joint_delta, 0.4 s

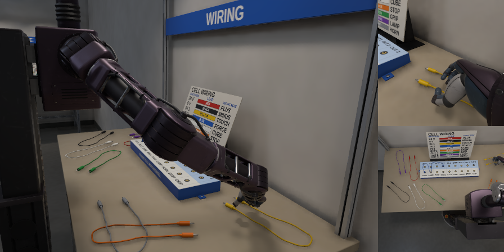R joints 36 57 -63 64 131 -39 -41, 482 -298 44, -14 50 -86, 96 27 0, 13, tips 14 21 90, 14 57 92, 6 37 62, -8 34 56, -18 33 50. Torso joints 782. Base. Camera -20 -902 481, 45 86 -25, 89 -45 3

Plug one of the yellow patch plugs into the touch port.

R488475481524469564535499t500499500i500500500m500500500l500500499 B500500500
